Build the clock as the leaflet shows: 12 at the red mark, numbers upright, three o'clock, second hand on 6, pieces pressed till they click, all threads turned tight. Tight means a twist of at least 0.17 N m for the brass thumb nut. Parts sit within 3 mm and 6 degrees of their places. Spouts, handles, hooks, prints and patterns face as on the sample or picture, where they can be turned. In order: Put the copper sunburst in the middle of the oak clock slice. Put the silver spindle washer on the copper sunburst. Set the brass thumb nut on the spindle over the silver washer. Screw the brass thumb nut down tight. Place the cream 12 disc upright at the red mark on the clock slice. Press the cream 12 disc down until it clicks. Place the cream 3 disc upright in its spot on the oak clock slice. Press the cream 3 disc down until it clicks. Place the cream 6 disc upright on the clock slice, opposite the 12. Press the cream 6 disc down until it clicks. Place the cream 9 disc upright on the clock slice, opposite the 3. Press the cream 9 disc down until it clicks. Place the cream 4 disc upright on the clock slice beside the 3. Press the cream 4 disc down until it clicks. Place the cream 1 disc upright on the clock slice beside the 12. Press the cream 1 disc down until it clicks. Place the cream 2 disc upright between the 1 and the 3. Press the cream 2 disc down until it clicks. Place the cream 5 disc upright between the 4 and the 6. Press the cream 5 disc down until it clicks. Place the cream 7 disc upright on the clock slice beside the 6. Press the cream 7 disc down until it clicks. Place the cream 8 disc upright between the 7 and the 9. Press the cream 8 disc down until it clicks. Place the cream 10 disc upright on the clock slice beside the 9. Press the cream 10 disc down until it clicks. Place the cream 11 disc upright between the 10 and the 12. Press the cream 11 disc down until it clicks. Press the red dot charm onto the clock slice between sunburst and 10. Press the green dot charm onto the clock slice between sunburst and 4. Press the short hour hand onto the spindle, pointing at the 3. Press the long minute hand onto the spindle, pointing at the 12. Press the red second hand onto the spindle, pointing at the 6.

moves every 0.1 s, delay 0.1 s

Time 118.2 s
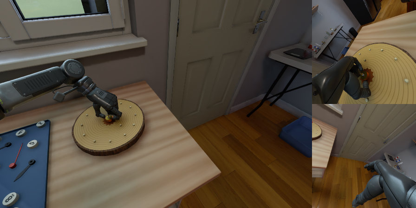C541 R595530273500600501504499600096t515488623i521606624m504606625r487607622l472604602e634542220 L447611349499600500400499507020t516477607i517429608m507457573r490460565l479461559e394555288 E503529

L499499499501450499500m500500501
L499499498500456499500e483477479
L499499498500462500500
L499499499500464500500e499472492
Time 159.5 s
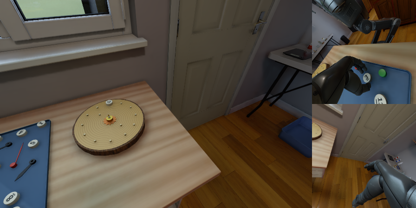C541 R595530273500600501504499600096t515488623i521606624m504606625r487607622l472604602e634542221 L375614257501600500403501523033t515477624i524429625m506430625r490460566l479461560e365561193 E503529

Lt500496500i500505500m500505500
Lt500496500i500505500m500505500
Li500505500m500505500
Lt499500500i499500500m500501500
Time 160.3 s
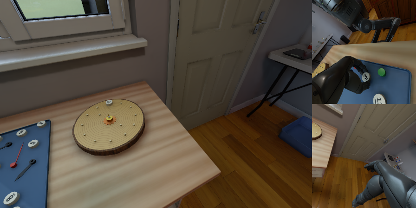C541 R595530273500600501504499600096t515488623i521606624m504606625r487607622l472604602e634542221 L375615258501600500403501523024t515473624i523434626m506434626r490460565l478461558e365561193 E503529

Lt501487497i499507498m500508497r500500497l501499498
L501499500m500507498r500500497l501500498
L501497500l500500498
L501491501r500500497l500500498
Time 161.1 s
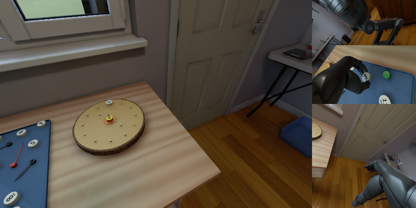C541 R595530273500600501504499600096t515488623i521606624m504606625r487607622l472604602e634542221 L378607260501600500402501518024t515473624i524434625m506435625r490460558l479460553e365560193 E503529

L543475542500478500500t500487497r500499499l500499499
L547482547500475500500e493501526
L550486550500473500500
L551489551500472500500r500499499l500499499
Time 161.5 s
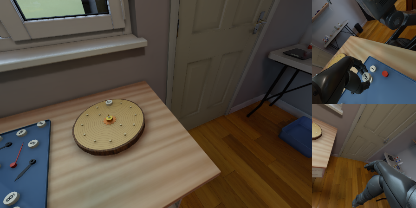C541 R595529273500600501504499600096t515488623i521606624m504606625r487607622l472604602e634542221 L397597279500600500402500482024t515473624i524435625m506435625r490459557l478459552e362560204 E503529

L551491551501472500500
L551493550501473500500
L551495550501473499500
L551496551501472499500
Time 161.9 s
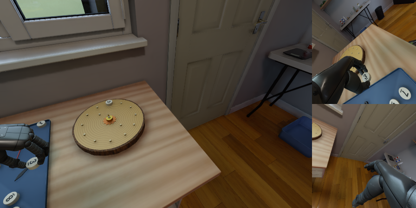C541 R595529273500600501504499600096t515488623i521606624m504606625r487607622l472604602e634542221 L415594297500600499413499451024t515473624i524435625m506435625r490458556l478458551e360558218 E503529

L552498552501472500500
L552499552501472500500e515495571
L552500552502472500500
L551500551502472501500
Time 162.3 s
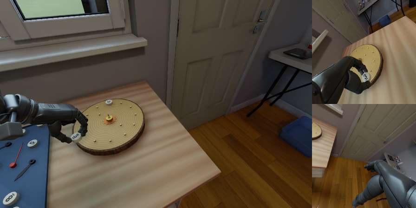C541 R595529273500600501504499600096t515488623i521606624m504606625r487607622l472604602e634542221 L436593318500600499439499421024t515473624i524435625m506435625r490458556l478458551e363557244 E503529

L551503550501472501500
L550505550501472500500
L550507550501472500500
L548510548502474501500
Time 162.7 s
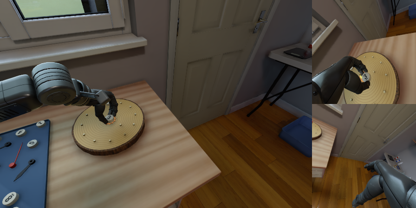C541 R595529273500600501504499600096t515488623i521606624m504606625r487607622l472604602e633542220 L457595339501600499473499404024t515473624i524435625m506435625r490458556l478458551e378554273 E503529

L542513542502477501500e559499545
L531517532501482501500
L519519520501488500500
L507519509501494500500
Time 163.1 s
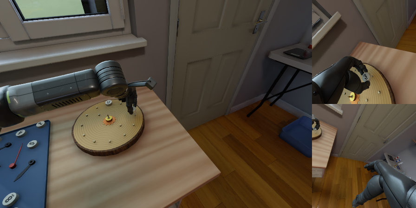C541 R594530273500600501504499600096t515488623i521606624m504606625r487607622l472604602e633542220 L472601354500600499502499400024t515473624i524435625m506435625r490458556l478458551e400555292 E503529

L501511503
L499504500
hold
hold
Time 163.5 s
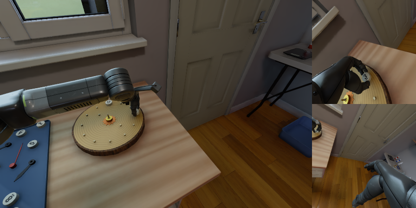C541 R594530273500600500504500600096t515488623i521606624m504606625r487607622l472604602e633542220 L474605356500600500506500400024t515473624i524435625m506435625r490458556l478458551e404557294 E503529

Lt502487497r500499499
hold
hold
hold
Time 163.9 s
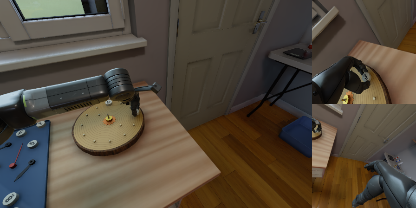C541 R594530273500600500504500600096t515488623i521606624m504606625r487607622l472604602e633542220 L474605356500600500505500400024t515473624i524435625m506435625r490457556l478458551e404557294 E503529

L498499499
L497499498
hold
hold
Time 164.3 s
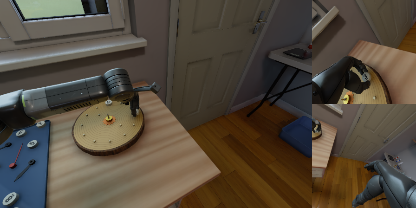C541 R594530273500600500504500600096t515488623i521606624m504606625r487607622l472604602e633542220 L473605356500600500505500400024t516473624i524435625m506435625r490457555l478458551e404557294 E503529

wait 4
L499500499500498500500
L499501499500497500500
L499503499
L499504499
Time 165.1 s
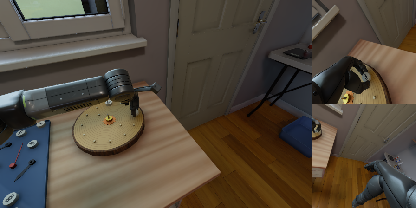C541 R594530273500600500504500600096t515488623i521606624m504606625r487607622l472604602e633542220 L473606356500600500508500400024t516473624i524435625m506435625r490457555l478458551e404558294 E503529

L499504499
L499503499
L499502499
hold
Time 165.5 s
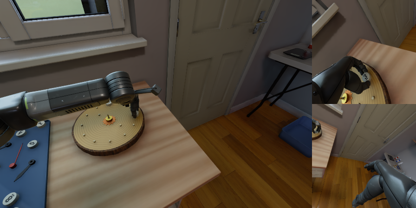C541 R594530273500600500504500600096t515488623i521606624m504606625r487607622l472604602e633542220 L473608356500600500508500400024t516473624i524435625m506435625r490457555l478458551e404559294 E503529

hold
hold
L499498499t500493499i500503500m500504499
L499497499t500501500i500501500m500501500
Li500499500m500499500
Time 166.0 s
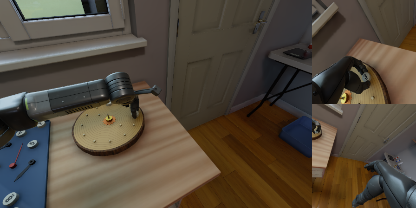C541 R594530273500600500504500600096t515488623i521606624m504606625r487607622l472604602e633542220 L473608356500600500508500400024t516474624i524434625m506435625r490457555l478458551e404559294 E503529

L499497499t500501500i500498500m500498500
L499495499t500501500i500497500m500497500
L499493499t500502500i500497500m500497500
L500492499t500503500i500497500m500497500
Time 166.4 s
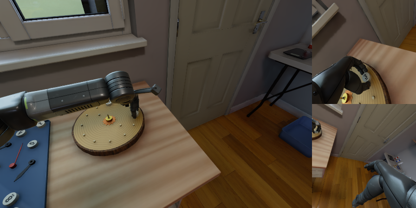C541 R594530273500600500504500600096t515488623i521606624m504606625r487607622l472604602e633542220 L473607356500600500508500400028t515476625i524432626m506433626r490457555l478458551e404558294 E503529

L500491499t500496500i500504500m500504500r500503511l501503509
L500492499t500492500i500507500m500506500
Lt500489500i500506500
L499497499t500495500i500506500m500506500
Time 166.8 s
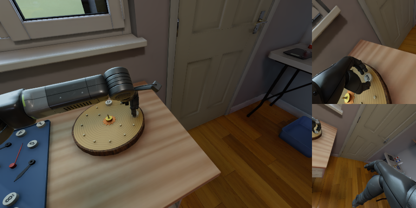C541 R594530273500600500504500600096t515488623i521606624m504606625r487607622l472604602e633542220 L473604356500600500508500400022t515472625i524435626m506435626r490460565l479461559e404557294 E503529

Lt500495500i500505500
Lt500497499i499503499m500503499r500500499
L499500499t500498500i500502500r500499500
L499501499m500501500
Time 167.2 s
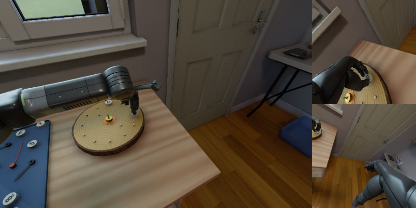C541 R594530273500600500504500600096t515488623i521606624m504606625r487607622l472604602e633542220 L473603355500600500508500400011t515466624i524440625m506440626r490460566l479461560e404557294 E503529

hold
L499502500
L499503500
L499504499
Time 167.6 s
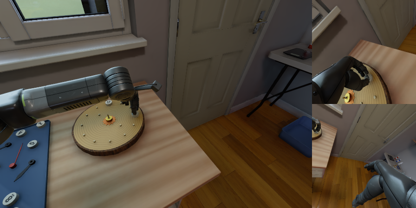C541 R594530273500600500504500600096t515488623i521606624m504606625r487607622l472604602e633542220 L473605356500600500508500400010t515466625i524441626m506441626r490459566l479461560e404558294 E503529

L499505499
L499506499e502499501
L499508499
L499510498
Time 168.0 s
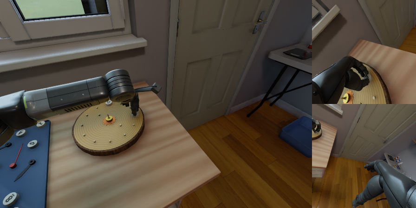C541 R594530273500600501504499600096t515488623i521606624m504606625r487607622l472604602e633542221 L473606356500600501508501400010t515466625i524442625m506441625r490459566l479461560e404558295 E503529

L499512498t500499499m500499500
L499512498498500501500t500498499i500498500
hold
L499512498m500498501
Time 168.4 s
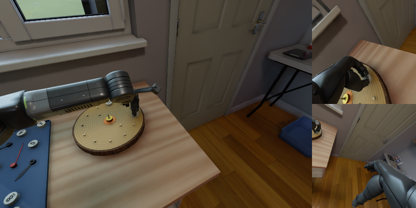C541 R594530274500600501504499600096t515488623i521606624m504606625r487607622l472604602e633542221 L473606357500600502508502400010t515467624i524442625m506442625r490459566l479461560e404558295 E503529

Lt500497500i500498501
Lt501496499m500500501
L499508498t501491498i500501500m500502499r500500498l500500498
L498502498t501488496i500503499m500504498r500500497
L499498498t501491497i500501500m500502499r500500498
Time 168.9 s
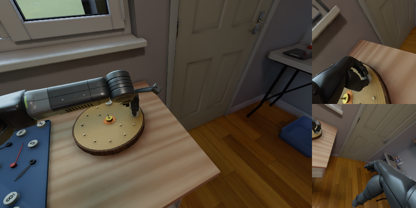C541 R594530273500600501504500600096t515488623i521606624m504606625r487607622l472604602e633542221 L473606356500600501508501400009t515466624i524441625m506443624r490459565l479461558e404557295 E503529

L499495499t501500499i500496500m500494501
L499493500t500511500i500488501m500485502r500500502l500500501
L499494499t500518502i500485501m500484502l500500502
hold
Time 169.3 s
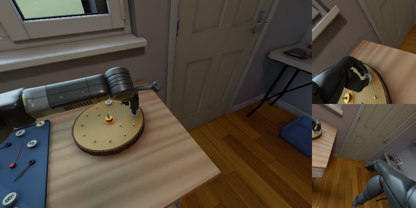C541 R594530273500600500504500600096t515488623i521606624m504606625r487607622l472604602e633542220 L473604356499600500508500400020t515469624i524434625m506434625r490459565l479461558e404557294 E503529

L499497499m500495500
hold
hold
hold
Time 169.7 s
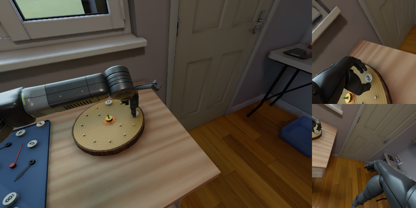C541 R594530273500600500504500600096t515488623i521606624m504606625r487607622l472604602e633542220 L473604356499600500508500400038t515479625i523427626m506427625r490459566l478461560e404556295 E503529

hold
hold
hold
L500500499
hold
hold
L499499499
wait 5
L499497499500500499500
L497495498
L491489497
L483483495
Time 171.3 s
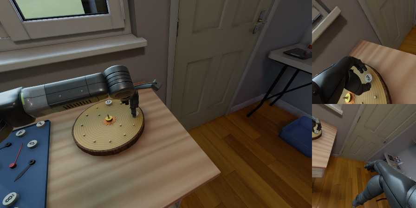C541 R594530273500600500504500600096t515488623i521606624m504606625r487607622l472604602e633542220 L473603355500600500508500400038t515479625i523427626m506427625r490459566l478461560e404556294 E503529

L468480492
L454481489e465492477
L441484486e454493466
L435486484500501500500
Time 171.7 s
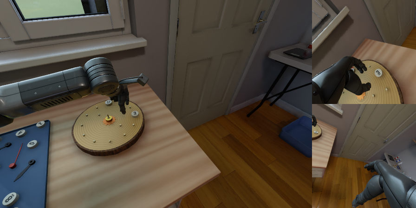C541 R594530273500600500504500600096t515488623i521606624m504606625r487607622l472604602e633542220 L458595352500600500508500400038t515479625i523427626m506427625r490459566l479461560e389553284 E503529

L431489482
L430491482
L429494482499501500500
L430495483
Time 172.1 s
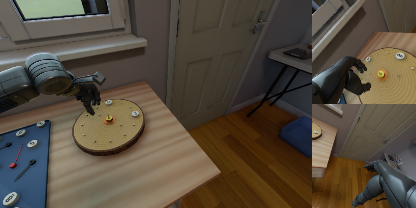C541 R595530273500600500504500600096t515488623i521606624m504606625r487607622l472604602e634542220 L434592346500600500507500400038t515479625i523427626m506427625r490459566l478461560e375554270 E503529

L430497483
L431498483
L430499483500501500500
L429500482
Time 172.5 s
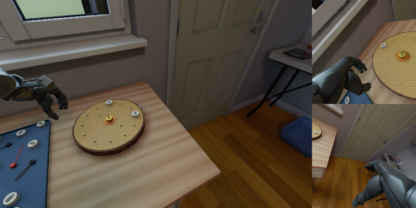C541 R595530273500600500504500600096t515488623i521606624m504606625r487607622l472604602e634542221 L406591339500600500506500400038t515479625i523427626m506427625r490459566l479461560e365556249 E503529

L431502483
L430503483
L431505483500501500500
L432505483
